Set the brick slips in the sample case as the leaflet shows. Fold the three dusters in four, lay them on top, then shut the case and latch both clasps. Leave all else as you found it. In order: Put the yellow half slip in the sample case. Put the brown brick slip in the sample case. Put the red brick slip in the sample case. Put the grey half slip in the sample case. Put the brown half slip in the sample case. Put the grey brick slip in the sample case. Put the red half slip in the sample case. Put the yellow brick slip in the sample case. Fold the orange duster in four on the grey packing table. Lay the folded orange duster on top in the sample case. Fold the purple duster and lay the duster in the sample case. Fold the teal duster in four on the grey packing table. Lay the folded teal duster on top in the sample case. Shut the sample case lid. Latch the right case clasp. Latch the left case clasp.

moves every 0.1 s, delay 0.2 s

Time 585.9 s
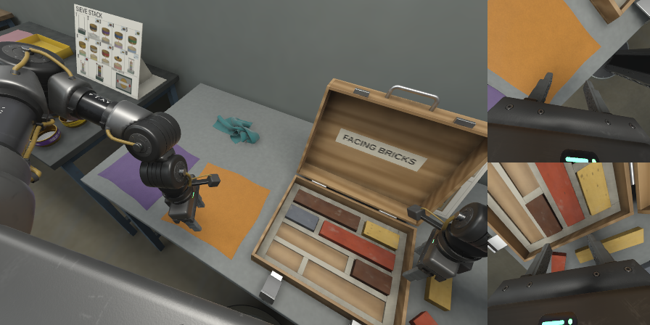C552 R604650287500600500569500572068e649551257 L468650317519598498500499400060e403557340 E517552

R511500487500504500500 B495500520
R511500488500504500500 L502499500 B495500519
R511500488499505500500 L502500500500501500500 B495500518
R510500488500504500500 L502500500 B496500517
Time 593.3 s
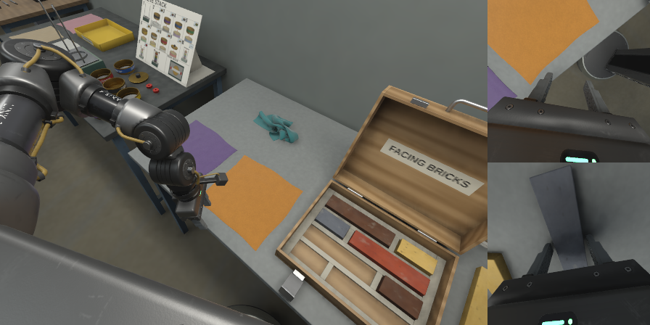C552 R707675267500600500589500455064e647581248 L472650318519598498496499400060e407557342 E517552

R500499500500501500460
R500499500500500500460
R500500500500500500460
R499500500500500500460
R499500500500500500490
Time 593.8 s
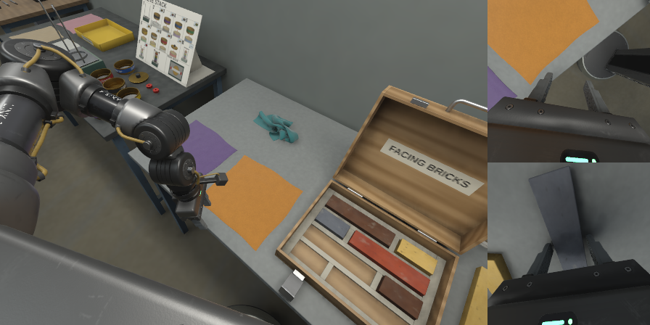C552 R707675267500600500589500455059e647582248 L472650318519598498496499400060e407557342 E517552

R500500500500500500490
R500500500500500500490
hold
hold
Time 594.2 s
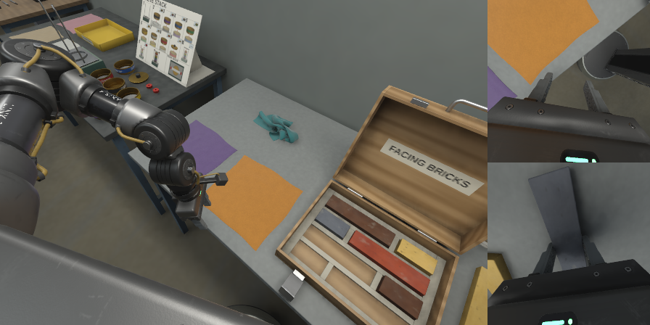C552 R707675267500600500589500455050e647581248 L472650318519598498496499400060e407557342 E517552

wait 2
R499493500
R499485500
R499474498
R495467496
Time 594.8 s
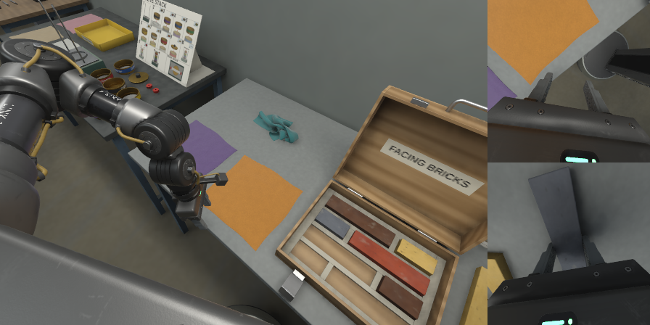C552 R707675267500600500589500455050e647580248 L472650318519598498496498400060e407557342 E517552

R484467489500497500500
R473471484500492500500
R465476480501487500500
R459483480501484501500
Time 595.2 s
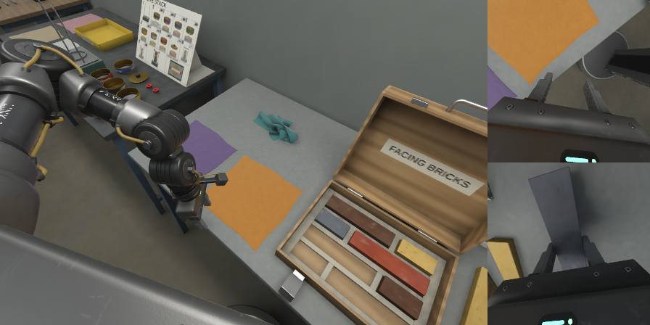C552 R704664264500600500590500456050e654566237 L472650318519598498496498400060e407557341 E517552

R455489481500482501500
R454492483500482501500
R455493484500482501500
R455494485500483501500
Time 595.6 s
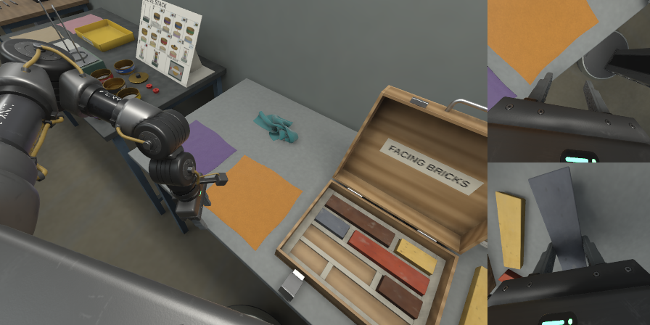C552 R687656256501600500598499480050e658557213 L472650318519598498496498400060e407557342 E517552

R456495487500483501500
R456496489499482501500
R456497494499482501500
R456498498500482501500
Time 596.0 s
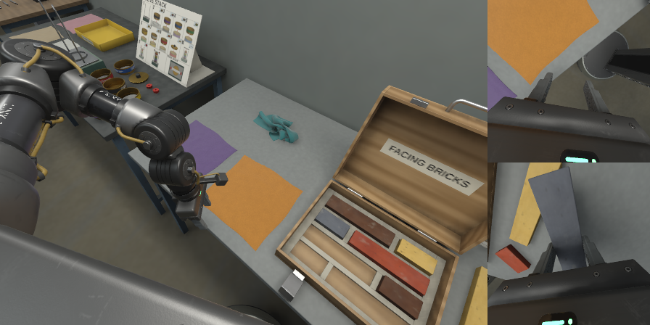C552 R669654250500600501600499505050e657555199 L472650318519598498496498400060e407557342 E517552

R456499504500482500500
R455499508500482500500
R454499513500483501500
R453499517500483501500
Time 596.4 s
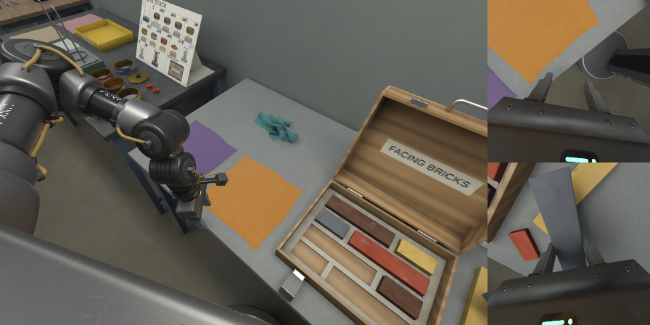C552 R651654250501600500595499531050e656555196 L472650318519598498496499400060e407557342 E517552

R452498520500483500500
R452498521500484500500e503503544
R452499523500485501500
R454498525500486500500
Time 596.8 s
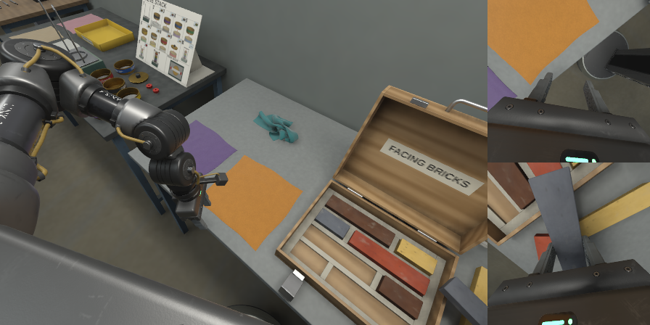C552 R632654257501600501585499552050e658557207 L472650318519598498496499400060e407557342 E517552

R455499525499488500500
R456498527500490500500
R456498529500492501500e484506562
R458498530500494501500e479504561
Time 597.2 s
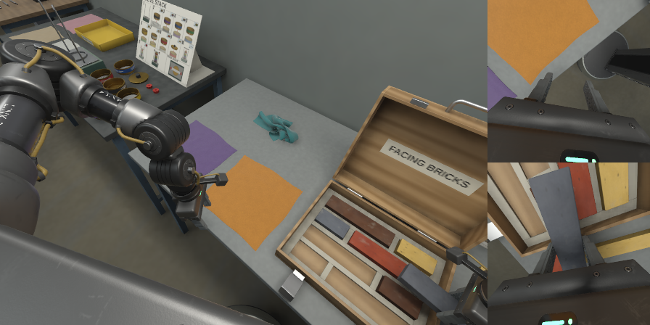C552 R613654267500600500574500567050e657559229 L472650318519598498496499400060e407557342 E517552

R458499532500496500500e476502562
R459500533500497500500e472499560
R460501532500498500500e468501555
R460502532500498500500e466503550
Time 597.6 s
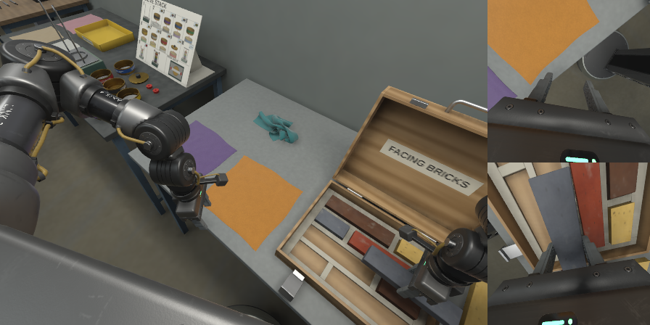C552 R596655279500600500568500573050e648562255 L472650318519598498496499400060e407557342 E517552

R460504533e465506545
R461506533501498501500e463503541
R466511528e465503534
R473515523500499500500
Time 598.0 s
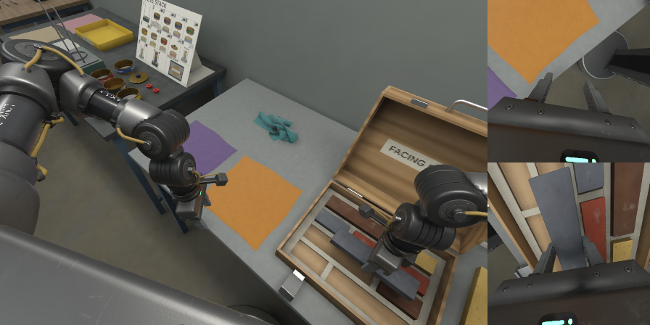C552 R579656293500600500567500575050e634563276 L472650318519598498496499400060e407557342 E517552

R482520515500500500500
R491522508
R497519503
R499514500
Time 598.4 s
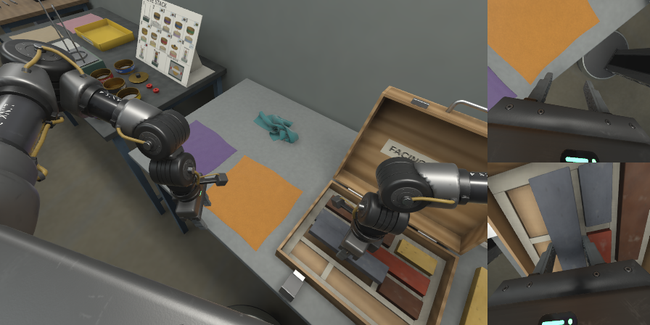C552 R569664301500600500566500575050e623567287 L472650318519598498496498400060e408557341 E517552

R499507500
R499502500
hold
hold
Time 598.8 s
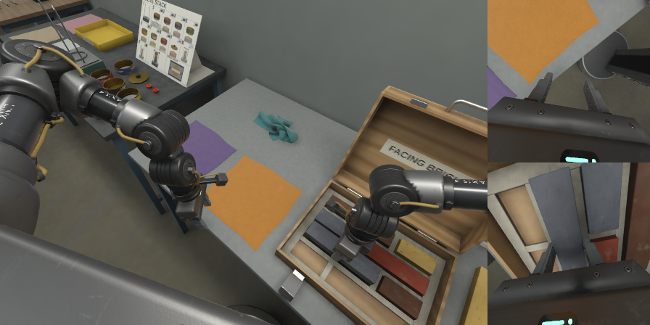C552 R568670302500600500566500575050e620572287 L472650318519598498496498400060e407557341 E517552

hold
hold
hold
hold
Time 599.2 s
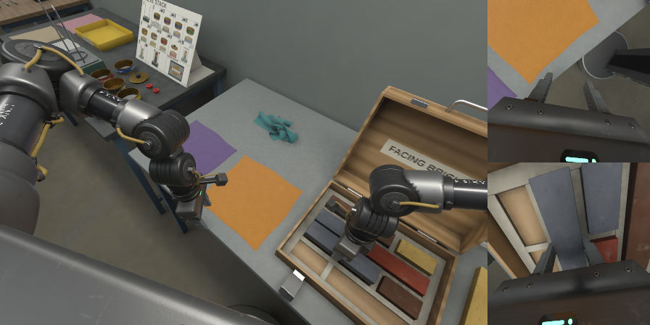C552 R568670302500600500566500575050e620572287 L472650318519598498496498400060e407557341 E517552

hold
hold
R499499499
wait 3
R499500499
R499502499
hold
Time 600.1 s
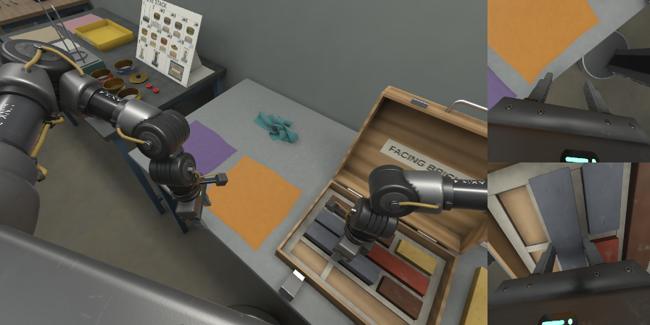C552 R568670302500600500566500575050e620572287 L472650318519598498496498400060e407557341 E517552

hold
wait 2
R500499499
R500501499
hold
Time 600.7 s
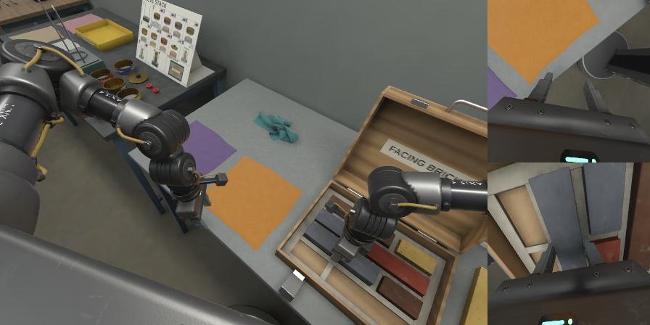C552 R568671301500600500566500575050e620573287 L472650318519598498496498400060e407557341 E517552

R500501500
R499501500
R499502499
R500501499
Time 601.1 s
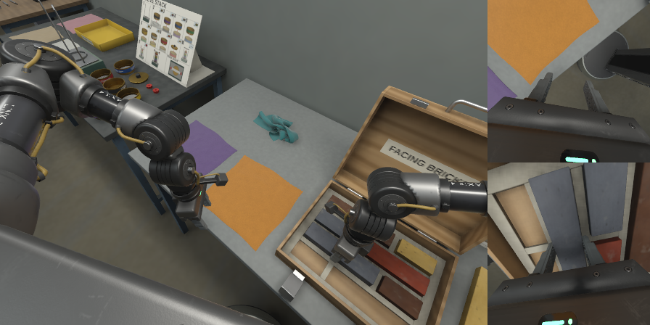C552 R568672301500600500566500575050e620573287 L472650318519598498496498400060e407557341 E517552

R500501499
R500501499
R500501500
R500501500
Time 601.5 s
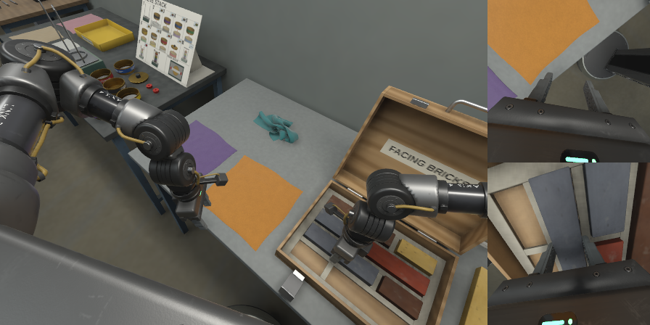C552 R568673301500600500566500575050e620574287 L472650318519598498496498400060e407557341 E517552

R500502500
R500503500
R500499500
hold
hold
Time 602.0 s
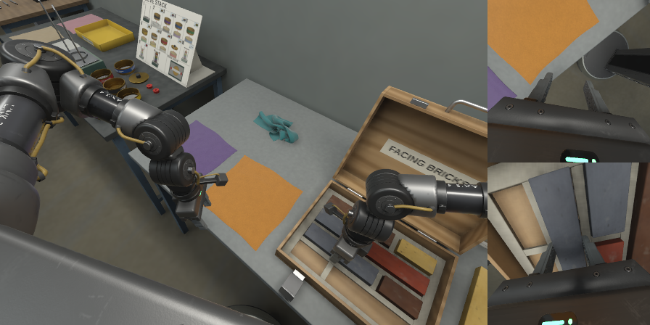C552 R568673302500600500566500575050e620575288 L472650318519598498496499400060e408557342 E517552

hold
hold
hold
R500500500500500500510
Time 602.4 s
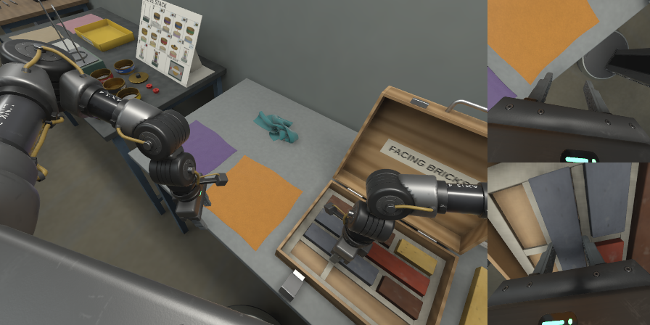C552 R568673301500600500566500575050e620575287 L472650318519598498496498400060e407557342 E517552

R499500500500500500506
hold
hold
hold
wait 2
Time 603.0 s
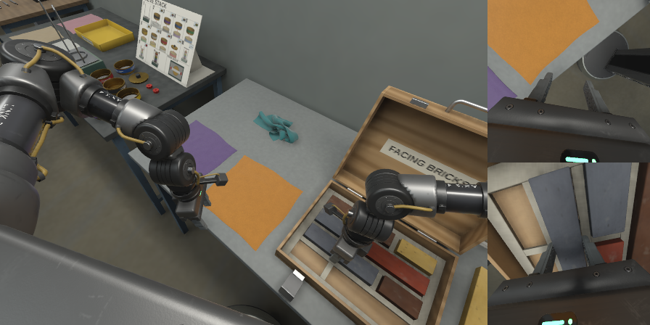C552 R568673301500600500566500575052e620575287 L472650318519598498496499400060e407557342 E517552

hold
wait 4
R501500499
hold
hold
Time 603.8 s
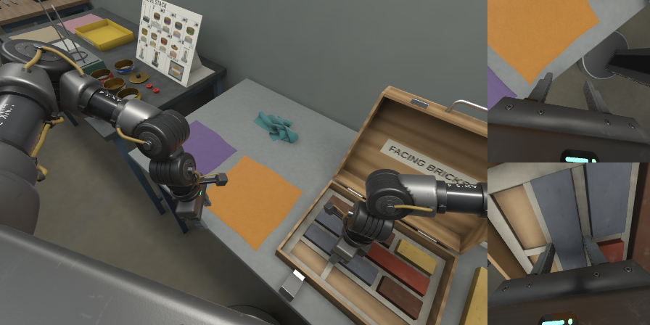C552 R568673301500600500566500575056e620575287 L472650318519598498496498400060e408557342 E517552

hold
R500494500
R500486500
R501477500
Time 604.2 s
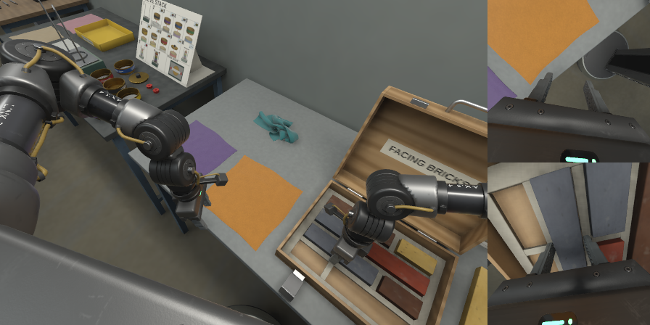C552 R568673301500600500566500575056e620575287 L472650318519598498496499400060e407557342 E517552

R504472497500501500504
R515471488500502500500
R526475477500504500507
R534481470499506500500
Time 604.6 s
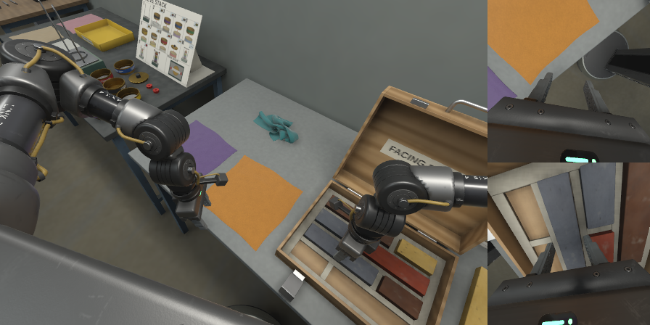C552 R569663300500600500566500575059e622569287 L472650318519598498496498400060e408557341 E517552

R537487469499507500500e532486467
R538494467499507500500
R535498466500508500500
R534500464500508500500
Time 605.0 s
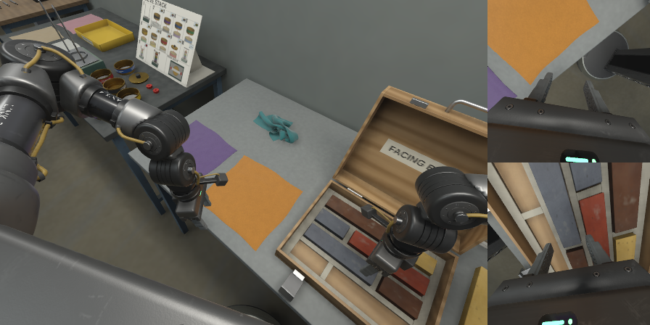C552 R581656290500600500572500570063e635563276 L472650318519598498496498400060e407557342 E517552

R533500463500509500500
R532500461500510500500
R530500460500510500500
R530500459499510499500
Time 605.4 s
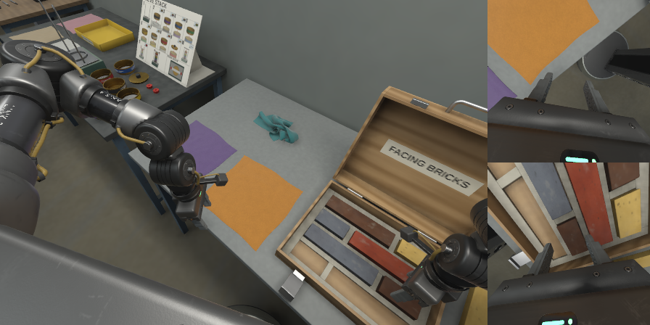C552 R598656274500600500580500559063e648562256 L472650318519598498496498400060e407557341 E517552

R529500460499510499503
R528501460500511500500
R527502459500511500505
R524504461500510500500
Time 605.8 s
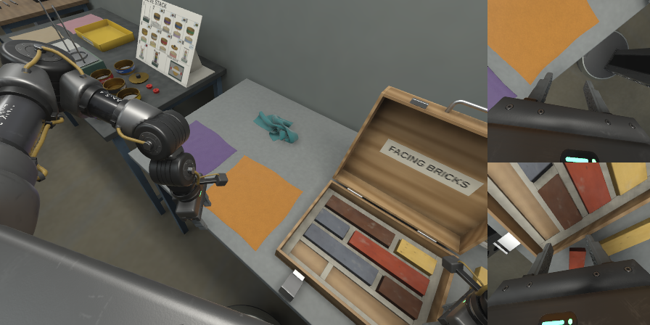C552 R610656258500600500588500547063e656561233 L472650318519598498496498400060e407557341 E517552

R520505466500509500503
R516505471500509500500
R512504477500507500500
R509503483500505500500
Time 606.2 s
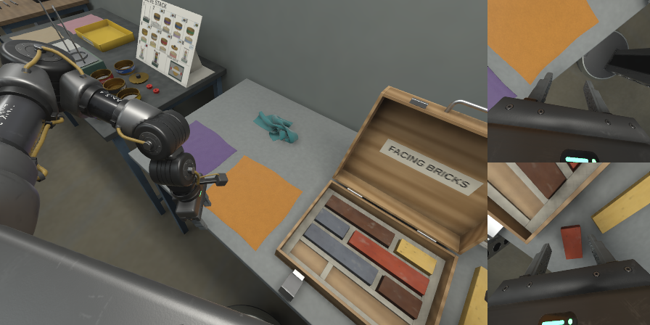C552 R619658243500600500594500534071e658559208 L472650318519598498496499400060e407557342 E517552

R506502488500504500500
R503501493
hold
hold
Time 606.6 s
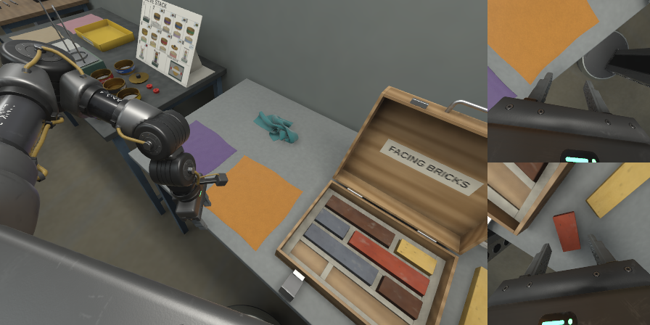C552 R623659236500600500596500527071e656557196 L472650318519598498496499400060e407557342 E517552

hold
hold
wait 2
R499506500
R498513500500501500500
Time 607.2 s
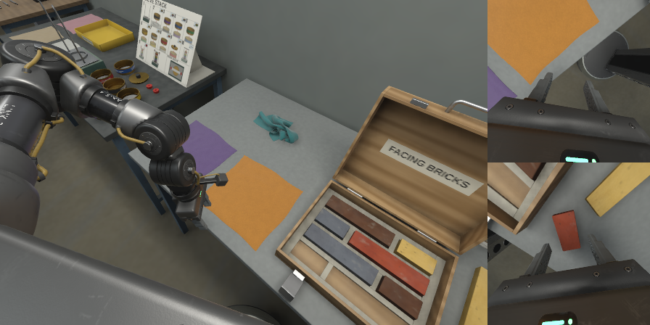C552 R623659236500600500596500527071e656557195 L472650318519598498496499400060e407557342 E517552

R498522500
R499528500500501500495
R500528500
R500523500500500500492
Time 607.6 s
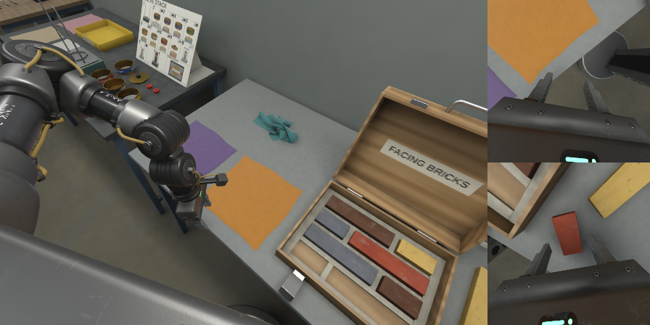C552 R622665236500600500597500526071e657558198 L472650318519598498496499400060e408557342 E517552

R500517500
R499512500
hold
R500501500
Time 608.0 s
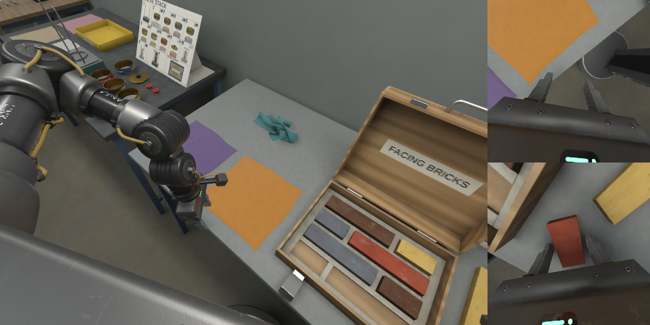C552 R622675236500600500597500526063e657562204 L472650318519598498496499400060e407557342 E517552

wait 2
R500500500500500500460
R500500500500500500460
R500500500500500500460
R500500500500500499460
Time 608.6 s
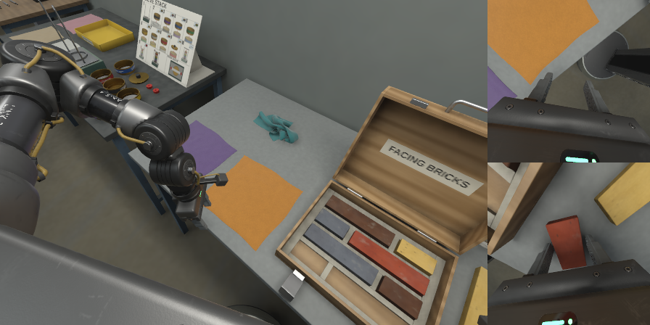C552 R622675236500600500597500526063e657563204 L472650318519598498496499400060e407557342 E517552

R500500500500500499460
R500500500500500500490
R500500500500500500490
R500500500500500500490
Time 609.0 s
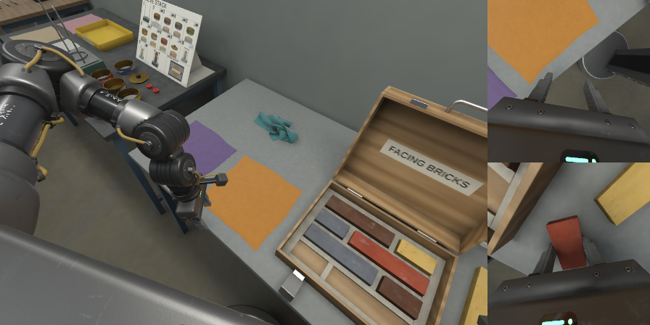C552 R622675236500600500597500526049e657563204 L472650318519598498496499400060e407557342 E517552

hold
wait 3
R500493500
R500485500
R500475501
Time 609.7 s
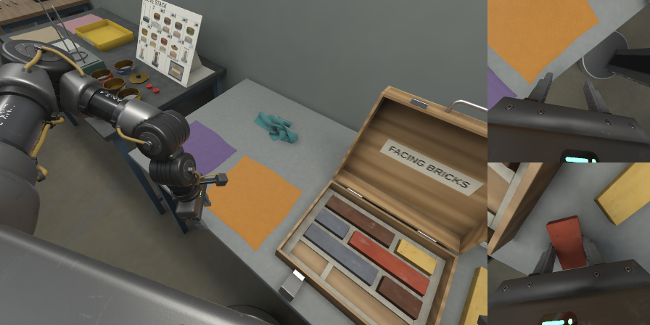C552 R622675236500600500597500526049e657563204 L472650318519598498496499400060e407557342 E517552

R499468505
R496466516500497500500
R491470528500494500500
R484478538500490500500
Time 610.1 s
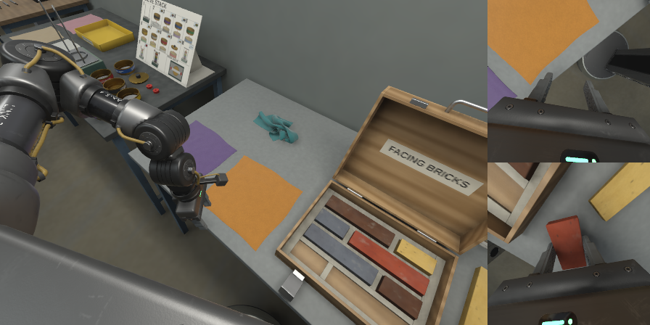C552 R622665237500600500596500526049e657559200 L472650318519598498496499400060e407557342 E517552

R478487544499488500500e503505562
R471492544499487500500e499505572
R467495542500487500500
R463497537500488500500
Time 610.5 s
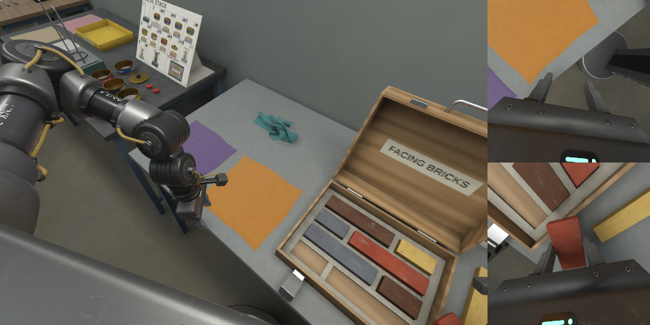C552 R615657252500600500592500540049e658560215 L472650318519598498496499400060e407557342 E517552

R461499534500489500500
R459499533500489500500e476505569
R459500533500489500500e471497569
R458499533501489500500e466496565
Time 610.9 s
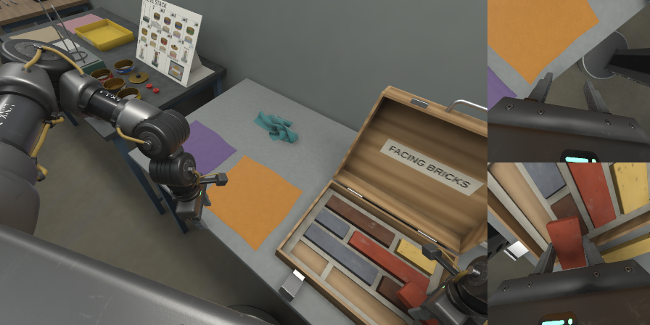C552 R600656267500600500584500555049e653563244 L472650318519598498496499400060e407557342 E517552

R459499532500490500500e464498557
R458499531500491500500e462501551
R458499530500492500500e461501546
R455500527500493501500e456495545
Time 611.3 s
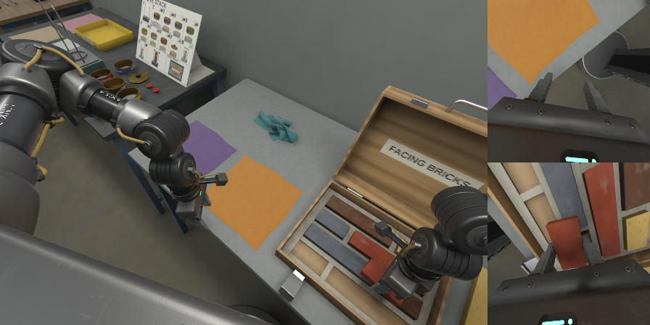C552 R583656281500600500575500567049e639563271 L472650318519598498496498400060e408557341 E517552

R454501525500495501500e452493542
R453503521501496500500e451496538
R453506517501496500500
R459511514
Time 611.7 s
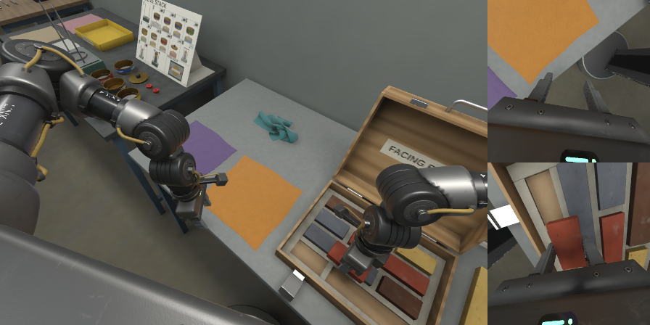C552 R564656292500600499568500573049e621561289 L472650318519598498496499400060e407557341 E517552

R468516511
R481522507
R491523504
R497519502
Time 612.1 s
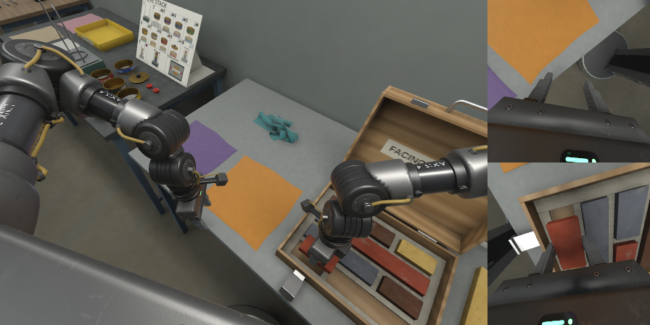C552 R548662297500600500566500575049e604565299 L472650318519598498496499400060e408557341 E517552

R499514500
R500507500
R500502500
hold
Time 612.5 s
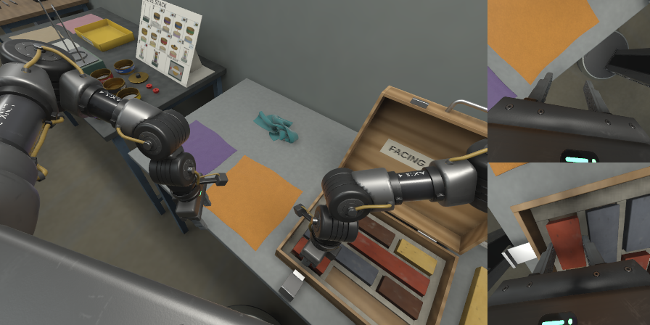C552 R547670298500600500566500575049e601572299 L472650318519598498496499400060e407557341 E517552

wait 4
R499501500
R499503500
hold
R500500500500499500500
